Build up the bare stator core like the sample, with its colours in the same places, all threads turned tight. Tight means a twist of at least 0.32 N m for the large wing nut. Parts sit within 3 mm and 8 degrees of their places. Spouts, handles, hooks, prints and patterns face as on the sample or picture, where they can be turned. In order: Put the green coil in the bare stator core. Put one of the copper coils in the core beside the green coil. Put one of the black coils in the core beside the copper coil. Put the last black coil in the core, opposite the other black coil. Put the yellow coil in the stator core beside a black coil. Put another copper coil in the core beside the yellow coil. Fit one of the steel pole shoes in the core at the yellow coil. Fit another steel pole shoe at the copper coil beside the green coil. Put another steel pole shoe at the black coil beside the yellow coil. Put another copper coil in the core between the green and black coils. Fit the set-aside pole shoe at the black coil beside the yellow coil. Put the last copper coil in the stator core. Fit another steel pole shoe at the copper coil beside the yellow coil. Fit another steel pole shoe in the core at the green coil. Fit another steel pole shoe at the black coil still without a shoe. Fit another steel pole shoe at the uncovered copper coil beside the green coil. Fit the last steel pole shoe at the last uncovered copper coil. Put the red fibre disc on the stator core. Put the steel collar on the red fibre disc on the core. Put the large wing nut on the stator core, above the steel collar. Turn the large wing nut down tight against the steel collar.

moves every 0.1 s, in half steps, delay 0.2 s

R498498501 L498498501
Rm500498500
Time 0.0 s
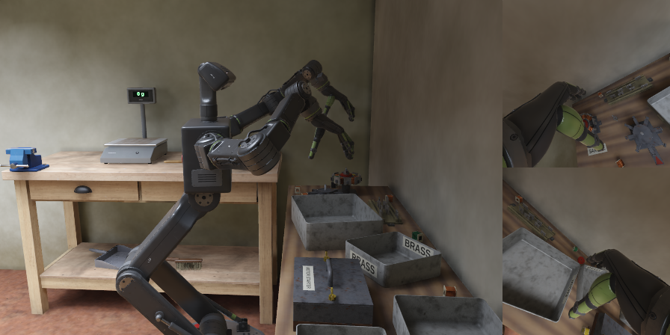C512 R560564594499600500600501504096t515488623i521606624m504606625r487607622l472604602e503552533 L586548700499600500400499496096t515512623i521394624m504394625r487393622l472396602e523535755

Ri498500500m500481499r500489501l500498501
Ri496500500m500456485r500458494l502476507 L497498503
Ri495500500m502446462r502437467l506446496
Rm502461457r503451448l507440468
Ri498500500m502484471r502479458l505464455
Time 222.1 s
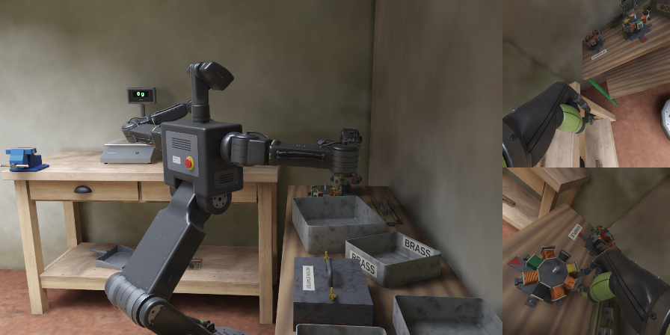C512 R588608685500600503510497599009t515532624i515570625m507543574r490540566l479539560e570566587 L459585756500600500402500478000t515464624i516442625m506457575r490460566l479461559e365562746

Ri499495502l500500501
Rt500498502i500499501
Rt500501500i500497499
Rt501512497i502488496m500500498r500500498l500500499
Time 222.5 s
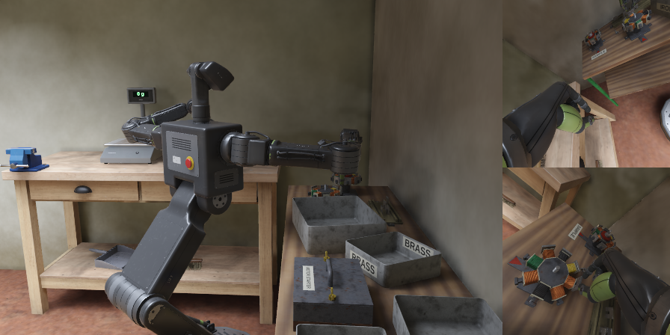C512 R589608685499600503510497599003t515533624i515560626m507543574r490540566l479539559e570566587 L459585756500600500402500478000t515464624i516442625m506457575r490460566l479461559e365562746

R499504498t501505499i501496499m500500499r500500499l501500500
R499510496t501512496i502490496m500500498r500500498l500500498
R498514494t502518492i503484492m500500497r500500497l500500497
R500514492t500499500i500502501m500500501r500500501l500500501
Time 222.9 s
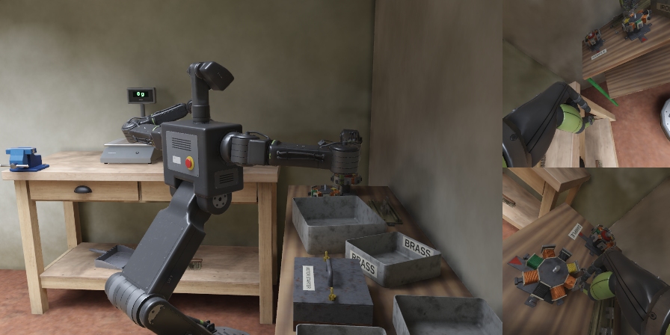C512 R589609685499600503510497599000t516540623i517553624m507543573r490540565l479539559e570567587 L459585756500600500402500478000t515464624i516442625m506457575r490460566l479461559e365562746

R500518492t500497501i499503501m499500500r500501500l501500500
R502526493t500499500i499500500m500500499r500501499
R502532493t501507497i501493497m500500497r500500497l500500498
R503536495t502515495i502488495m500500497r500500497l500500498
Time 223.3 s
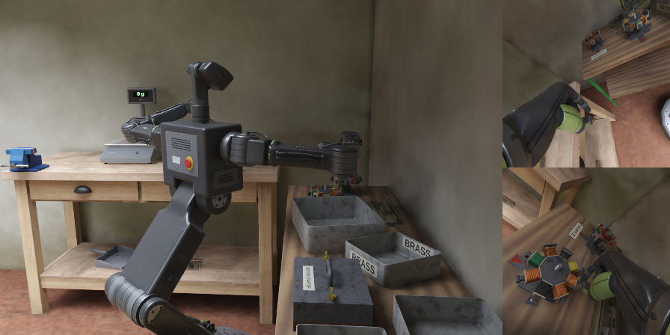C512 R588610685500600504510496599000t515542622i517553623m506543573r490540564l479539558e570567586 L459585756500600500402500478000t515464624i516442625m506457575r490460566l479461559e365562746

R503534495t502519493i502487494m500500497r500500497l500500498
Rt502521491i502486493m500500497r500500497l501501498
Rt502519492i502487494m500500497l501501498
Rt502517493i502489495m500500497r500501497l500501498
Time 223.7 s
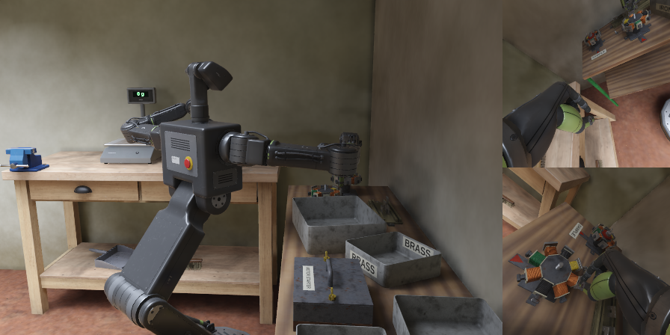C512 R588610684500600504510496599000t516540622i518550622m506543569r490541561l479539556e570568585 L459585756500600500402500478000t515464624i516442625m506457575r490460566l479461559e365562746

Rt502515494i502491496m500500497l500500498
R506536498t502513495i501492497l500500498
R504540501i499493498m500501498r499501498l500501498
R507544502t501512496
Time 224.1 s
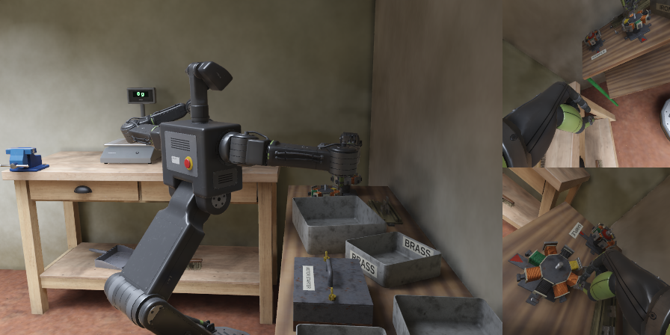C512 R588610684500600504510496599000t516541622i519549622m506544565r491541558l479540553e570568585 L459585756500600500402500478000t515464624i516442625m506457575r490460566l479461559e365562747

R508550500i500494498m500501499r499501499
R508556498t501512496i500496498
R508560498t501510497i500498499r500501500
Rt501509498i500499500
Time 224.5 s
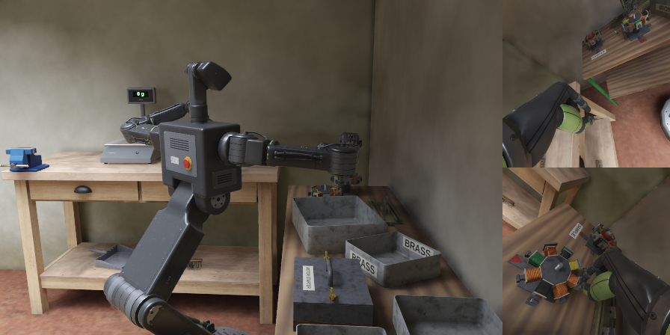C512 R588610684500600505510495599000t515539623i518548622m506545563r490542556l478541551e570568586 L458585755500600500402500478000t515464624i516442625m506457575r490460566l479461559e365562747

R509504502500500500500t501512497i500496499
hold
Ri501495498
R497508497500500500500i501494498
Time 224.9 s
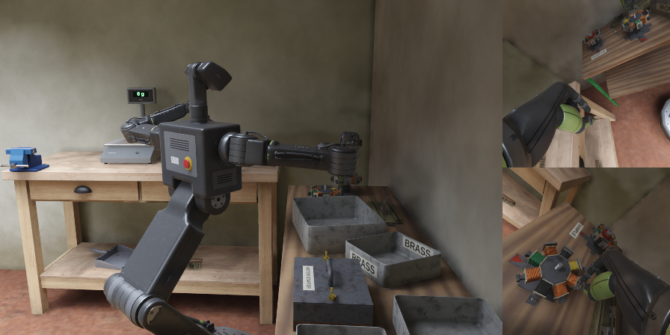C512 R589610685500600504510496599000t515540623i517550623m506545563r490543556l478541551e570568586 L459585756500600500402500478000t515464624i516442625m506457575r490460566l479461559e365562747

hold
hold
Rt502508497i501495498m500500501r500500501l500500501
R499504496496500501500t502501499i500502500m500498504r500497503l500500503
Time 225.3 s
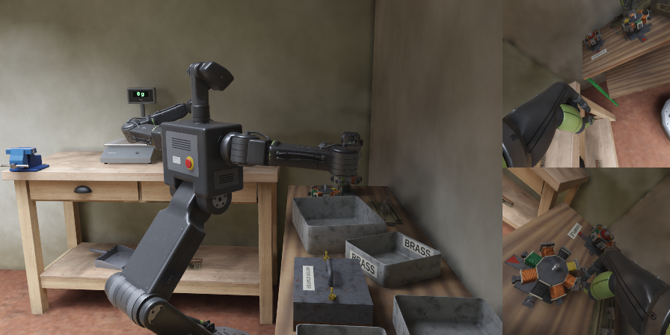C512 R589610685500600505510495599000t514541623i517550623m506545563r490543556l478541551e570568586 L459585756500600500402500478000t515464624i516442625m506457575r490460566l479461559e365562746

R497500497t501495501i499507502m500497507r500497506l501498507
R497498497496500501500t501494501i499508502m500499506r500499505l500498504
R497496497i498509502m500500504r500500504l500499502
Ri498508502m500500502l500500502
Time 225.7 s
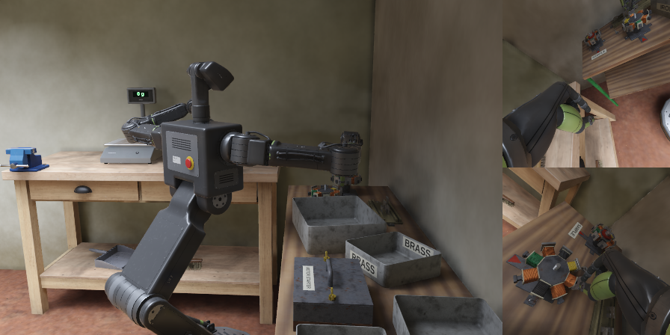C512 R589610685500600503510497599000t515538623i517553624m506542568r490540561l479540556e570568586 L459585756500600500402500478000t515464624i516442625m506457575r490460566l479461559e365562746

Ri499507502m500500502r500500502
Rm500500502r500500502
Ri499505501m500500502r500500502l501500501
Rm500501502
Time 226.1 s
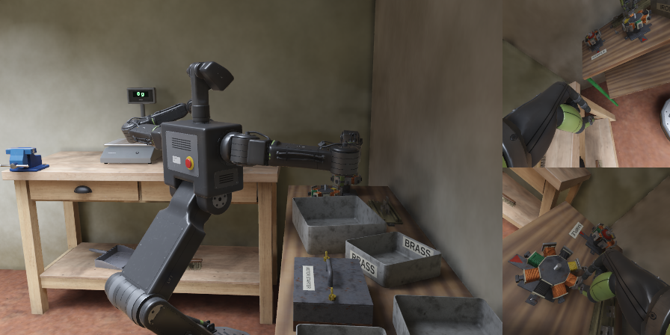C512 R589609685499600502510498599001t515535624i516560626m507543572r490540564l478540558e570568586 L459585756500600500402500478000t515464624i516442625m506457575r490460566l479461559e365562746

R502504499i499503501r500500501
R502508501
R500514500i499502500
R499520498
R500526494i500501500
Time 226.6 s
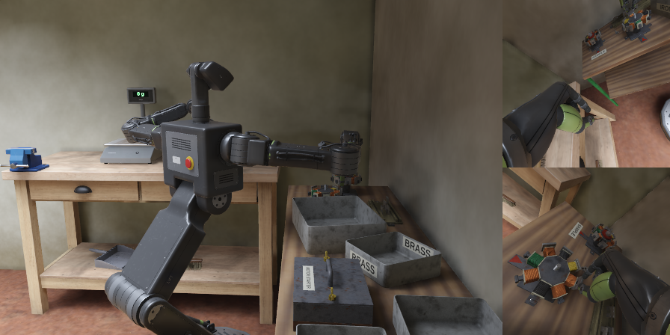C512 R589609685499600503510497599002t515534624i515561626m507543574r490540566l479540559e570568586 L459585756500600500402500478000t515464624i516442625m506457575r490460566l479461559e365562746

R500532492i500498499
R502538491t500505499i501491498m500500498r500500499
R502544493t501511496i502484495m500500497r500500497l500500497
R502542493t503518493i504479492m500500497
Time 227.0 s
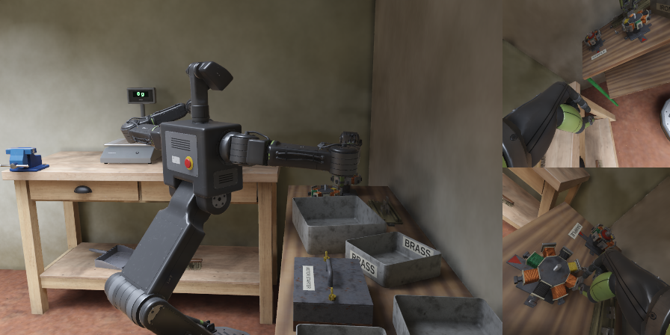C512 R589610685500600504510496599003t515535624i515562626m507544574r490540566l479540559e570568586 L459585756500600500402500478000t515464624i516442625m506457575r490460566l479461559e365562746

Rt503517494i503485494m500500497r500500497
Rt502514495i501494497m500500497r500500497l501501498
Rt501514496i500495498m500500497l501501498
Rt501512496i500497499m500500497r500500497l500501498
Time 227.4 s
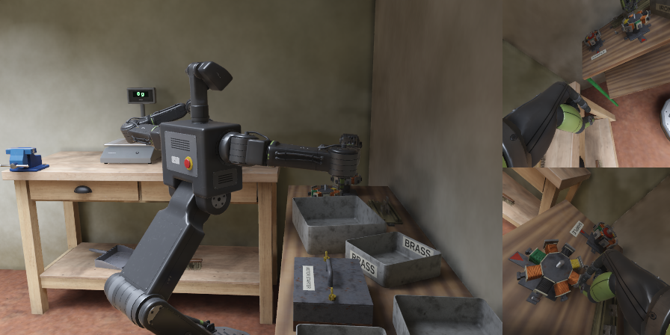C512 R589612684500600503511497599000t515538622i518548621m507544571r490540563l479540556e570569585 L459585755500600500402500478000t515464624i516442625m506457575r490460566l479461559e365562747

R503532503499498502500t501511497i500499500m500500497l500500498
R504536505t501509498i500501501m500500497r500501497l500500498
R503542503t501508498i499503501m500500497l500501498
R503548503t501507499i499504502r500501498
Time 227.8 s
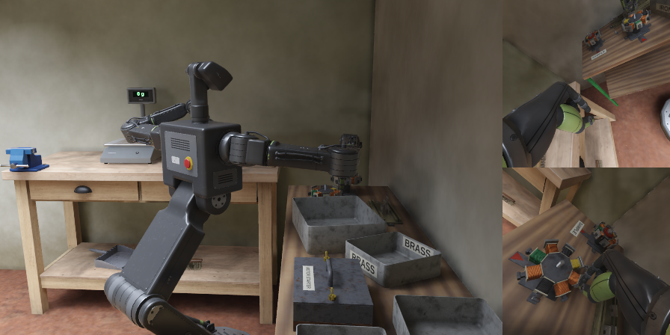C512 R589612684500600503510497599000t515537623i518546621m507544567r490540559l479541554e570569586 L459585755500600500402500478000t515464624i516442625m506457575r490460566l479461559e365562747

R502550501t501506499i499505503m500501498r500501499l500501499
Rt501509498i499503502
Rr499501499
Rt501508498i499504502r499501499
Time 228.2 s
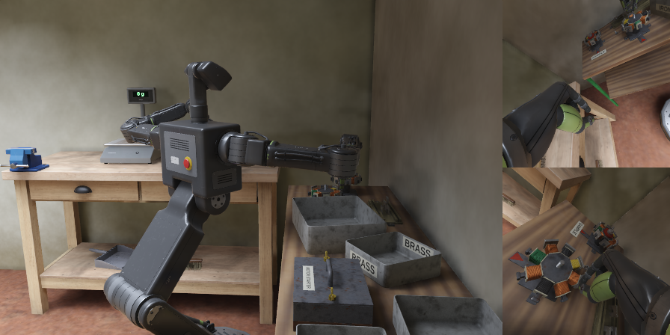C512 R589612684500600504510496599000t515536623i518546620m507544564r490541557l478542552e570569586 L458585755500600500402500478000t515464624i516442625m506457575r490460566l479461559e365562747

Rt501507498i499505502r500501499
R501550502t501507499
R499550504t501509498
R499552504t501513497i500501501
R499556502t502515496i500499500
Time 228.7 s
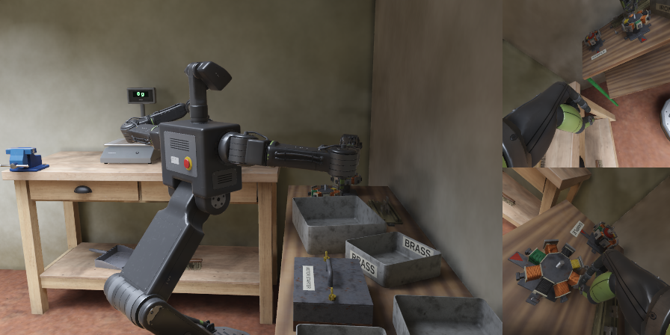C512 R589613684500600503510497599000t515535623i518546620m507545563r490542556l478542551e570569586 L459585755500600500402500478000t515464624i516442625m506457575r490460566l479461559e365562747

R499558502
R507504502500500500500
hold
R506506507
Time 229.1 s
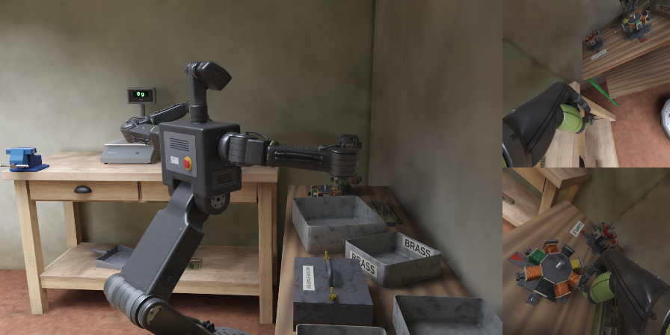C512 R588612684500600503510497599000t515535623i518546621m507545563r490543556l478542551e570569587 L459585755500600500402500478000t515464624i516442625m506457575r490460566l479461559e365562747

hold
hold
R497504505501500502500t500495501i498514504m499499511r500498510l501497508
R498500507t500494502
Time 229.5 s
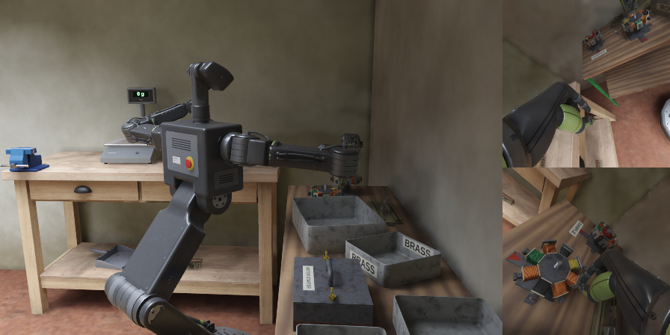C512 R589612684500600503510497599000t515537623i518548622m507545563r490543556l478542551e570569586 L459585756500600500402500478000t515464624i516442625m506457575r490460566l479461559e365562746

R498498507501498502500t500494502i498513504
R499496502t500496501i498510502m500500502
Ri498508502m500500501
Rt501501500
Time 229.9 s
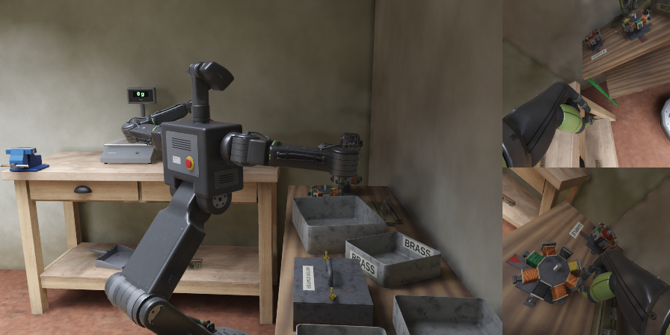C512 R589611686499600503510497599005t515531625i516558625m506544574r490540566l479539559e570569587 L459585756500600500402500478000t515464624i516442625m506457575r490460566l479461559e365562746

R498498499t500503500i500499500
Rt500509498i501492498m500500499
Rt501514496i502486496m500500497r500500497l500500498
Rt501516495i502486495m500500497
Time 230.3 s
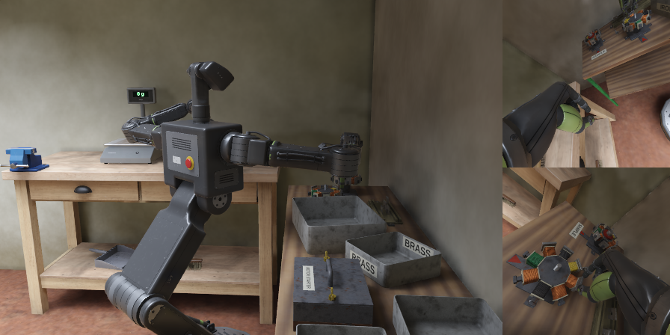C512 R589611686499600503510497599007t515532625i515564626m506544574r490541566l479539559e570569587 L459585756500600500402500478000t515464624i516442625m506457575r490460566l479461559e365562746

Rt501508498i501496499m500500497r500500497l501500497
R500500500t500494502i499506502m500500502r500500502l500500502
Rm500500502r500500502l500500502
Rm500500502
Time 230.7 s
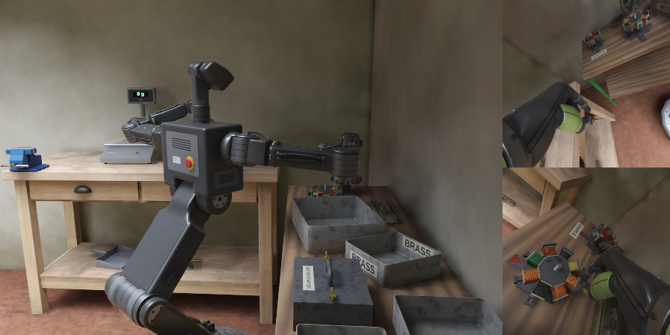C512 R589611686499600503510497599000t515541623i517554624m506544571r490540563l479539557e570569587 L459585756500600500402500478000t515464624i516442625m506457575r490460566l479461559e365562746

Rt500497501m500500501r500500501l500500501
hold
Rt500497500
hold
R499502496t499498500
hold
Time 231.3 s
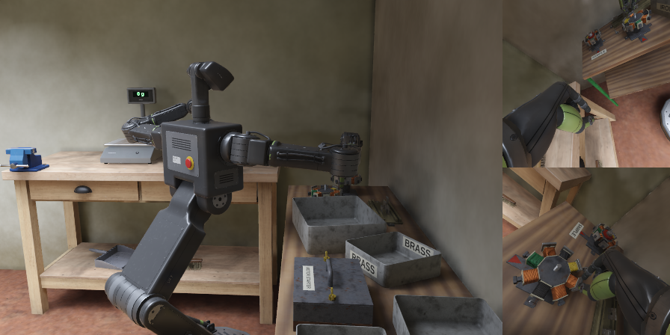C512 R589611686499600503510497599001t515535624i516558625m506544574r490540566l478539560e570569587 L459585756500600500402500478000t515464624i516442625m506457575r490460566l479461559e365562746

hold
R499500498
hold
R499502498t500498501
R501506496
R500510494
R500518492
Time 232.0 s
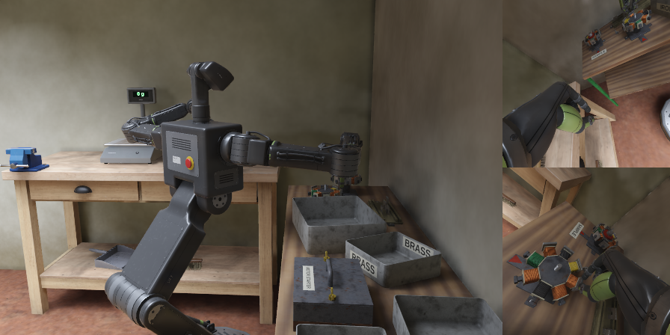C512 R589611685499600503510497599001t515535624i516558625m506544574r490540566l478539560e570569587 L459585756500600500402500478000t515464624i516442625m506457575r490460566l479461559e365562746

R500526494
R500532494t500497501i500501501
R502540493
R504544493i499503501
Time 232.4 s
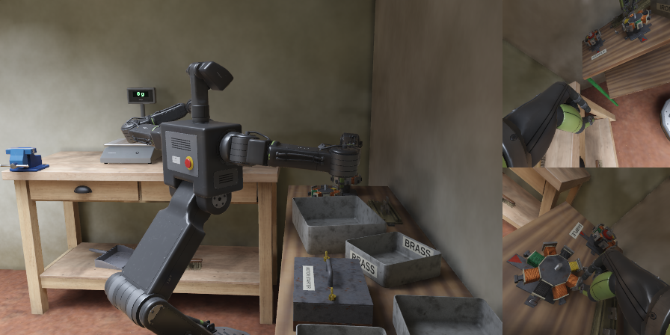C512 R589611685500600504510496599001t515535624i516558625m506544574r490540566l478539560e570569586 L459585756500600500402500478000t515464624i516442625m506457575r490460566l479461559e365562746

R506542492
Ri499504501
R506542492i499504501
Ri499505502
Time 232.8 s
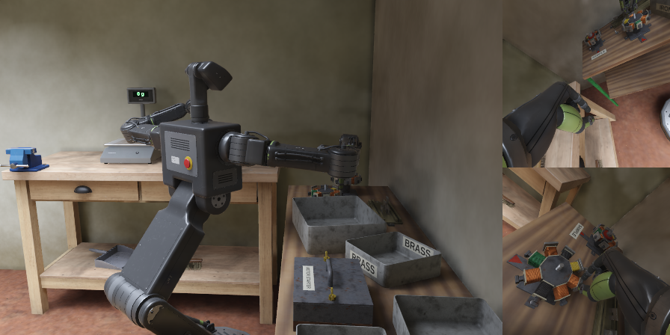C512 R588612685500600505510495599001t515534625i516557625m506544574r490540566l478539560e570570586 L458585756500600500402500478000t515464624i516442625m506457575r490460566l479461559e365562746

Rt499499500
R506544492i499506502
R505550490
R505552490i498507502
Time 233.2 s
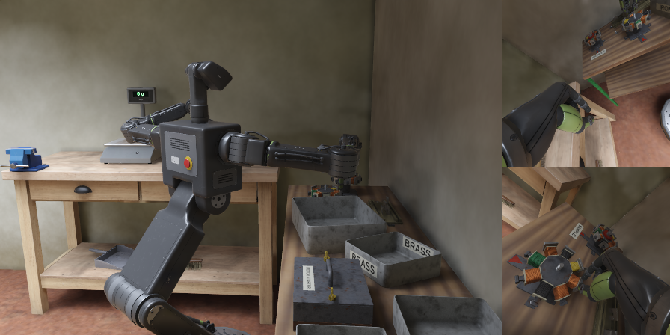C512 R588612685500600505510495599001t515534625i516556625m506544574r490540566l478539560e570570586 L459585756500600500402500478000t515464624i516442625m506457575r490460566l479461559e365562747

hold
Rt499499501i498508502
Rt499499501
hold
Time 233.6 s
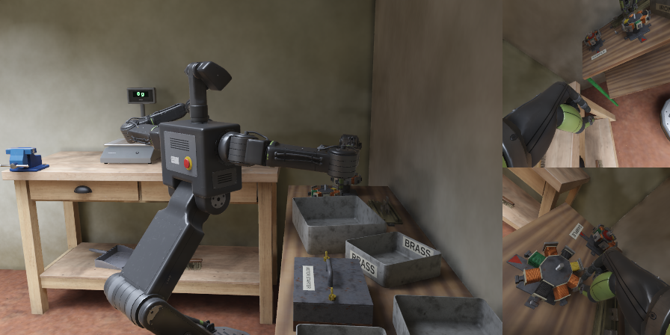C512 R588612685500600506510494599001t515535624i516557625m506544574r490540566l478539560e570570586 L458585756500600500402500478000t515464624i516442625m506457575r490460566l479461559e365562747

R506546492i498508501
R505534494
R503522497i498508501
R502508499t499497501
R500496500
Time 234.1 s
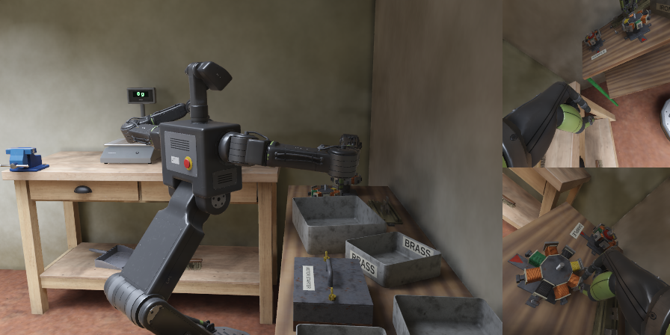C512 R588612685499600504510496599000t515536624i516559625m506544574r490540566l478539560e570570586 L459585756500600500402500478000t515464624i516442625m506457575r490460566l479461559e365562747

R500486500t499496501
R513474494501500498500t500498500i499503501
R535466483500498492500t501501499i501496499
R557474473498496488500t501490500i500506499
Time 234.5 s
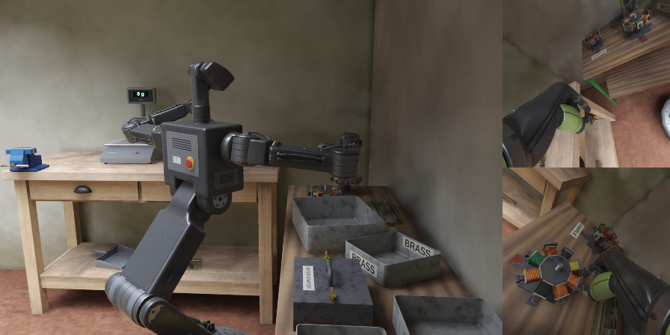C512 R589610685499600503510497600006t514533625i515565627m506544574r490540566l478539560e570569586 L460585756500600500402500478000t515464624i516442625m506457575r490460566l479461559e365562746

R573488465498496486500t500487500i500509499e497490490
R585500462498496486500t500489500e498494492
R587510461500496485500e499502496
R584520460500496485500e500510500
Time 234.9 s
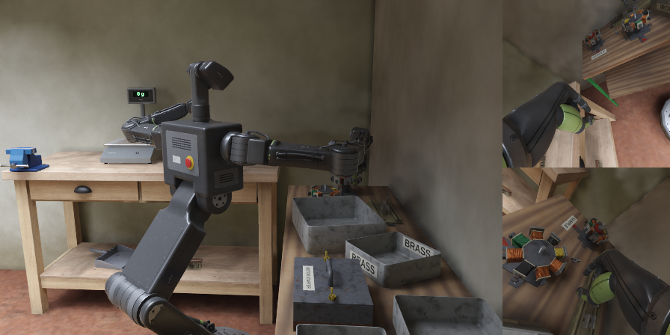C512 R600606680507600502507498600016t515526625i515569626m506544574r490540566l478539560e570567585 L459585756500600500402500478000t515464624i516442625m506457575r490460566l479461559e365562746

R582524461500496485500e501508504
R575534465498496486500
R564544468498496486500
R546544478501496489500
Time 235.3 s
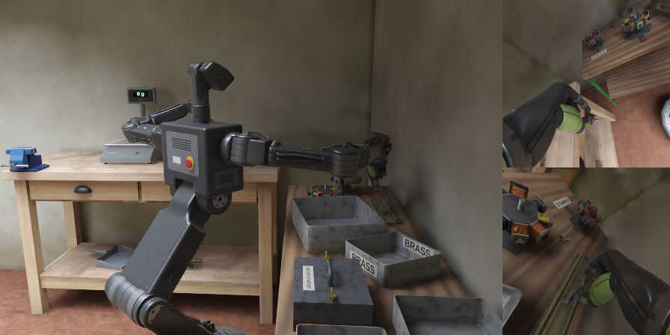C512 R622611670519598502504498600022t515521625i515573626m506544574r490540566l478539560e570568585 L460585756500600500402500478000t515464624i516442625m506457575r490460566l479461559e365562746

R525538486500498494500
R507524494
R499508498
hold
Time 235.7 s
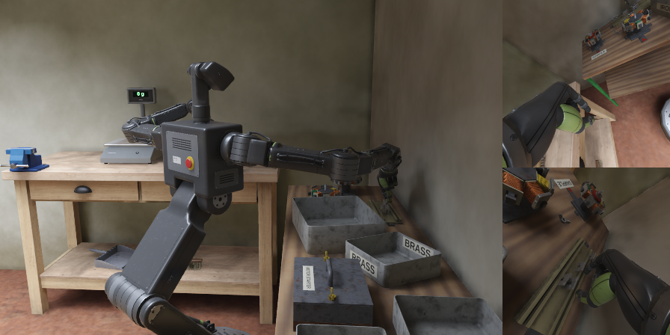C512 R631620666525597502502498600022t515521625i515573626m506544574r490540566l478539560e570572587 L460585756500600500402500478000t515464624i516442625m506457575r490460566l479461559e365562746

hold
hold
hold
R498496501
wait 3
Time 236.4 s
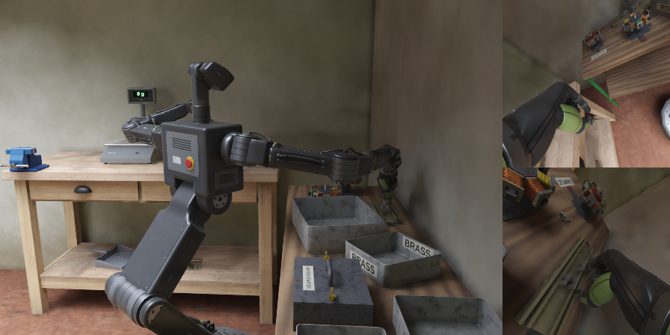C512 R631621666525597501502498600022t515521625i515573626m506544574r490540566l478539560e570572587 L460585756500600500402500478000t515464624i516442625m506457575r490460566l479461559e365562746

R499506498502498499500
R499516496502496499500
R499522496
R499522498500496500500
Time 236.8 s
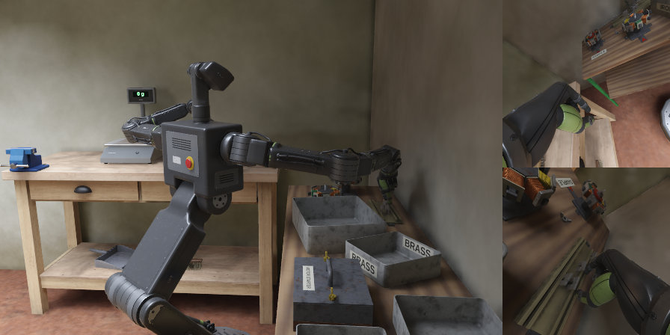C512 R631621666525597502502498600022t515521625i515573626m506544574r490540566l478539560e570573587 L460585756500600500402500478000t515464624i516442625m506457575r490460566l479461559e365562746

R499520498
R499514498
R499506498
R498500499
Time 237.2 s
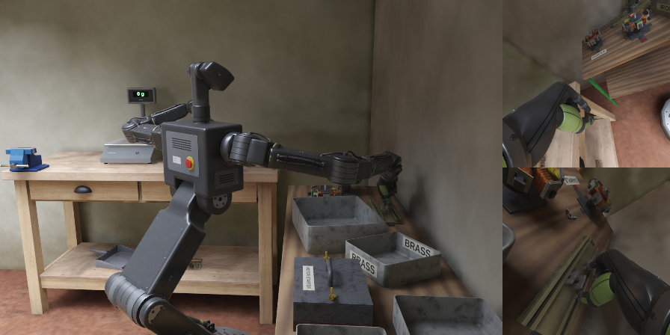C512 R631627666525597503499498600022t515521625i515573626m506544574r490540566l478539560e570575587 L460585756500600500402500478000t515464624i516442625m506457575r490460566l479461559e365562746

hold
Rt500507500i500494500
hold
Rt500506500i500494500
